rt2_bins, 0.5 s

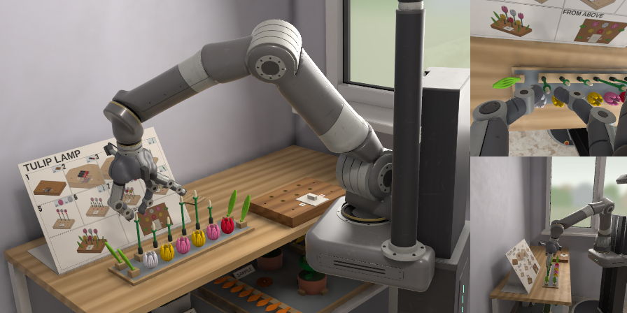R 608 167 952, 16 -17 -97, -36 -93 10, 15, tips 0 -20 176, 30 119 162, 0 18 178, -30 124 157. Base. Camera -342 1381 1608, 45 -83 -33, -89 -46 -6

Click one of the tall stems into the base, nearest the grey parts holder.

0 128 128 119 128 128 128 255 128 134 128 128 128 128 128 122 128 128 128 128 128 128 128
